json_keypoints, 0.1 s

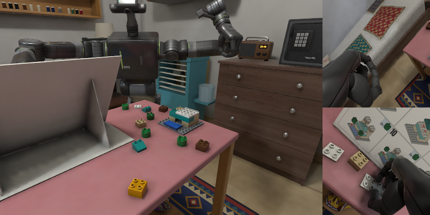R 664 -201 3, 0 0 -100, 56 83 0, 7, tips 18 31 106, 18 62 107, 6 43 69, -10 40 62, -21 40 55. L 435 441 233, 0 0 -100, -87 -49 0, 0, tips 18 -42 104, 21 -52 106, 7 -44 63, -10 -43 56, -22 -42 51. Base. Camera 1223 198 317, -93 -3 -36, -3 100 0
{"right": {"points": [663.3, -201.5, 122.8, 656.0, -212.3, 2.7, 671.2, -189.7, 2.8], "thumb": [17.8, 30.7, 106.2], "index": [18.2, 62.5, 107.5], "middle": [6.3, 43.5, 69.5], "ring": [-9.8, 40.0, 61.6], "little": [-20.9, 39.9, 55.4]}, "left": {"points": [435.4, 441.6, 353.3, 426.6, 436.2, 233.3, 444.0, 446.1, 233.3], "thumb": [17.8, -41.6, 103.8], "index": [20.7, -52.3, 106.1], "middle": [6.9, -44.5, 62.7], "ring": [-10.0, -43.2, 56.4], "little": [-21.8, -41.7, 50.8]}, "base": [0.0, 0.0, 0.000]}

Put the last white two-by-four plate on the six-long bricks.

{"right": {"points": [663.4, -201.5, 122.4, 658.1, -209.4, 2.4, 669.2, -192.8, 2.4], "thumb": [17.8, 38.7, 103.2], "index": [19.2, 54.5, 104.5], "middle": [6.3, 43.5, 66.5], "ring": [-9.8, 40.0, 58.6], "little": [-20.9, 39.9, 53.4]}, "left": {"points": [435.5, 441.6, 353.3, 426.5, 436.2, 233.3, 444.2, 446.2, 233.2], "thumb": [17.7, -38.9, 104.9], "index": [19.5, -55.0, 107.2], "middle": [6.9, -44.5, 63.7], "ring": [-10.0, -42.2, 56.4], "little": [-21.8, -41.7, 51.8]}, "base": [-0.1, -0.1, -0.001]}
